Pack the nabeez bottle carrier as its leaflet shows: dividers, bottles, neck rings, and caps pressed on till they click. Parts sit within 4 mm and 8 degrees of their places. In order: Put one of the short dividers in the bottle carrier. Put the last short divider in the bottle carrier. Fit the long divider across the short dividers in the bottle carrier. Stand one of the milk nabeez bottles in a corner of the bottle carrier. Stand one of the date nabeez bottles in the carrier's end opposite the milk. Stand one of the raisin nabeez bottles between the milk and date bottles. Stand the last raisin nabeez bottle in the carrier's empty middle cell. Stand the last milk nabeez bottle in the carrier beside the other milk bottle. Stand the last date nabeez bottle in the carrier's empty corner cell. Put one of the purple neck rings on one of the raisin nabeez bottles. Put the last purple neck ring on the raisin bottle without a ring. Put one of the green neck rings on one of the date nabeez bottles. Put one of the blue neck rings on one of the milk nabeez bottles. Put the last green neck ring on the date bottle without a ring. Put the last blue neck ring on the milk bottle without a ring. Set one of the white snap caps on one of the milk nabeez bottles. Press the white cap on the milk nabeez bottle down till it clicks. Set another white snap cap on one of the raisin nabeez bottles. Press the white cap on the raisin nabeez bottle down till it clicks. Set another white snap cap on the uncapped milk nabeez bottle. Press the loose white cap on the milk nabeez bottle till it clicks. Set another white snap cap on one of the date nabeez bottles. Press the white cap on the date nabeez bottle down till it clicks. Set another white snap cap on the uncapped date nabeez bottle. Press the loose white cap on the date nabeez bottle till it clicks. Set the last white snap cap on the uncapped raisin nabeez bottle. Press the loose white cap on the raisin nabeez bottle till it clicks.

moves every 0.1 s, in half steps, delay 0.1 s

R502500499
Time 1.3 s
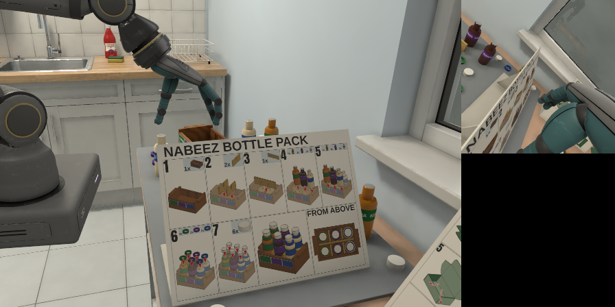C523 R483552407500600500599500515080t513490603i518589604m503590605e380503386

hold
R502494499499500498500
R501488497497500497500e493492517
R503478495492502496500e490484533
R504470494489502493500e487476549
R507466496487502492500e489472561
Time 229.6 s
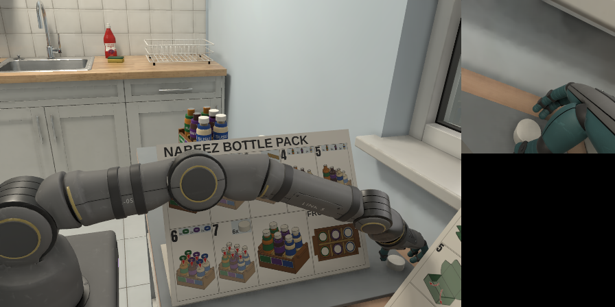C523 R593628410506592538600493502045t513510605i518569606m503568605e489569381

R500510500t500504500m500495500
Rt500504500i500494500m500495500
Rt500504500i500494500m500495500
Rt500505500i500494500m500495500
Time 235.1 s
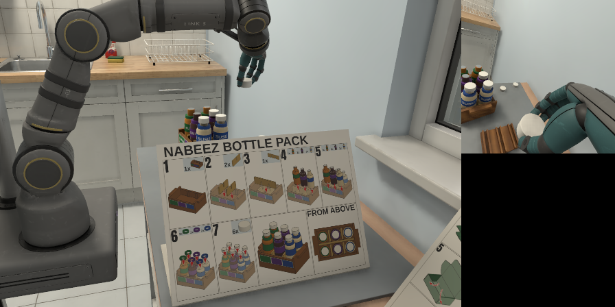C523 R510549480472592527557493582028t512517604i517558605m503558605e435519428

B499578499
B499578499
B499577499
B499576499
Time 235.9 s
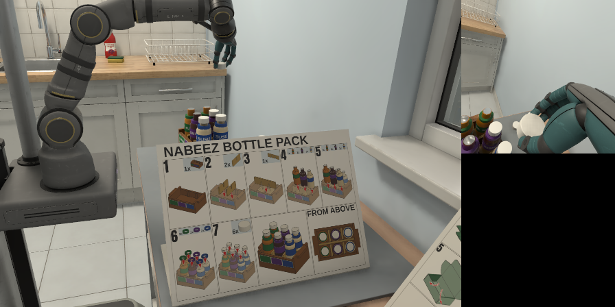C523 R494549539473592527557494582028t512517604i517558605m503558605e418519486

B499555500
B500549500
B500542499
B500534499
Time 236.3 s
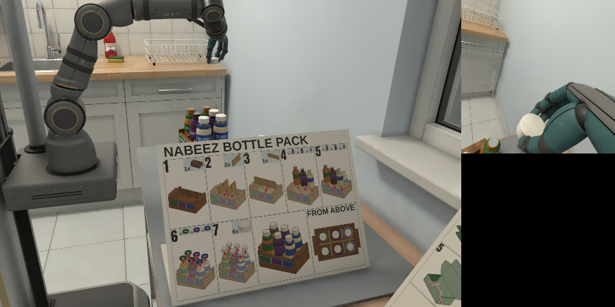C523 R488549560473592526557494582028t512517604i517558605m503558605e412519508

B499527499
B499519500
B500512500
hold
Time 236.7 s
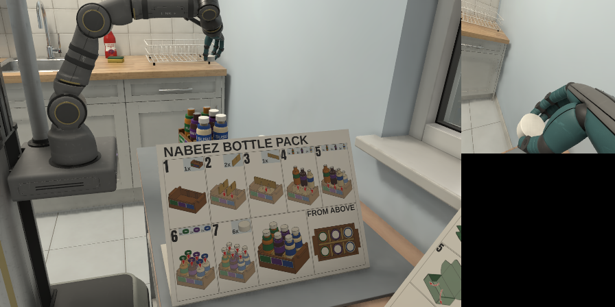C523 R485549571473592527558494582028t512517604i517558605m503558605e409519519

hold
hold
hold
hold
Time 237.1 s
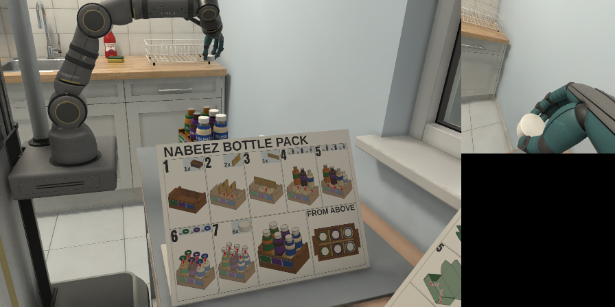C523 R485549572473592527558493581028t512517604i517558605m503558605e409519520

R500504500500502500500
R498516501
R496552501500506500500
R494592502500508500500
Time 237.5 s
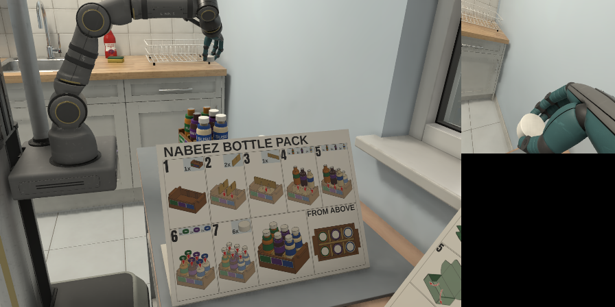C523 R484550572473592527558493581028t512517604i517558605m503558605e409519520

R493628504500510500500
R493644504500512500500
R493646504500512500500
R492636503500510500500
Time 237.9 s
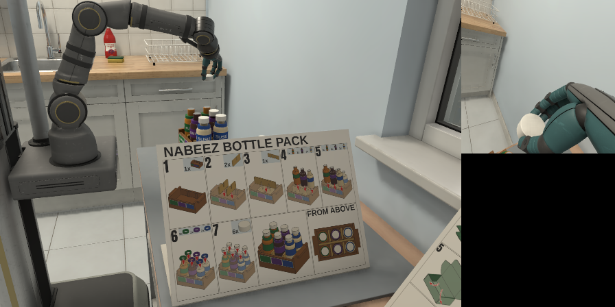C523 R483569574474592529562493578028t512517604i517558605m503558605e406518520

R494610500499508498500
R496582499
R497548499
hold
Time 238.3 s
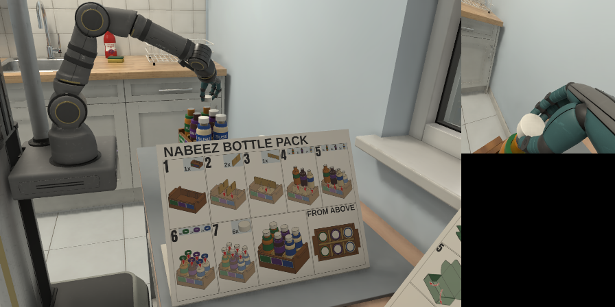C523 R482586574476592530565493575028t512517604i517558605m503558605e407519520

hold
hold
hold
R500506500496500499500
R501512502494500500500
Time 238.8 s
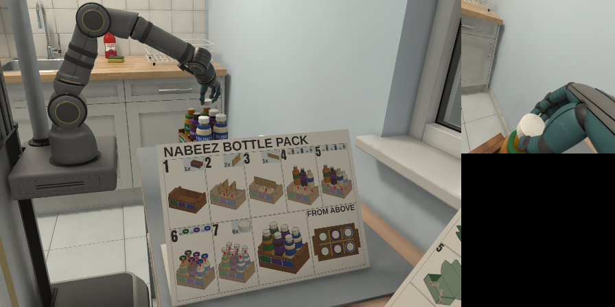C523 R482588574476593529566493575028t512517604i517558605m503558605e408519521

R501518502
R502522499
R501522497
R501522497
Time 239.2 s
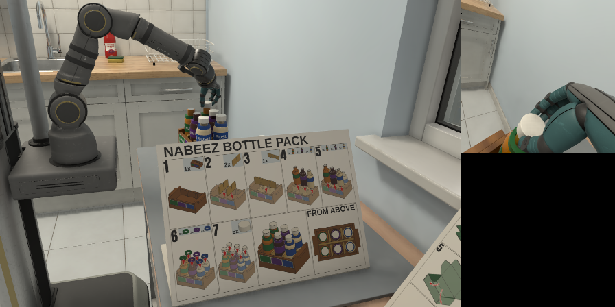C523 R482591574476593527566495575028t512517604i517558605m503558605e409519521

R500518500
R500514500
hold
hold
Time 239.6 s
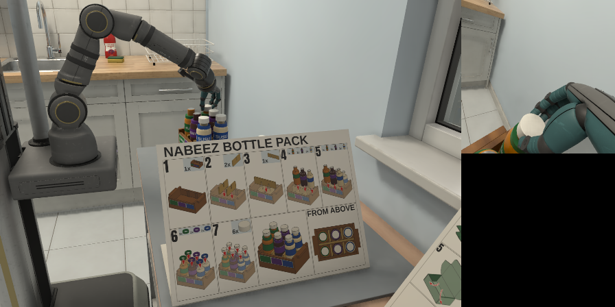C523 R482594574476593527566495575028t512517604i517558605m503557605e410520521

hold
Rt501515497i500490498m501496499
Rt500505499i500497499m500499499
Rt500499500i500501500m500501500
Rt500499500i500501500
Rt500498500i500502500m500502500
Rt500498500i500502500m500503500
Rt500495500i500507500m500507500
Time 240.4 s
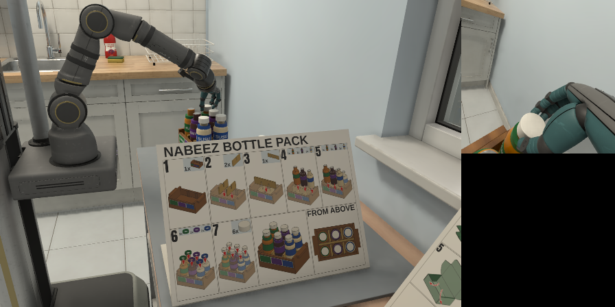C523 R482594574476593527566495575032t513515604i518560605m503559605e410520521

hold
Rt500498500
hold
R502496499499500498500
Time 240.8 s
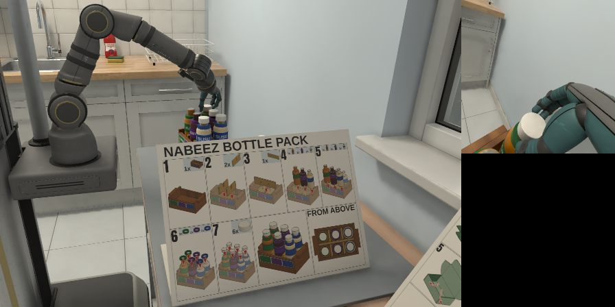C523 R482594574476593527566495575042t513511604i518567605m503566605e410520521

R502478499
R500458500494496496500
R498452501485486486500
R496458501475476477500
